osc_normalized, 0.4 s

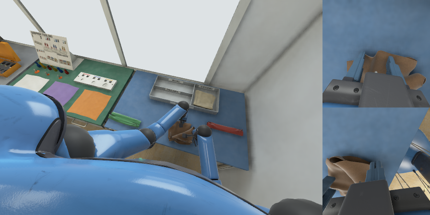R 383 -131 55, 6 0 -100, -90 -43 -6, 2. L 511 3 23, 0 -1 -100, 1 -100 1, 51. Base. Camera 95 20 897, 49 15 -86, 29 -96 0

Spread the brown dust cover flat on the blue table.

[0.000, 0.000, -0.004, 0.000, 0.000, 0.000, 0.94, 0.025, 0.007, -0.042, 0.000, 0.001, 0.095, -0.09, 0.000, 0.000, 0.000]
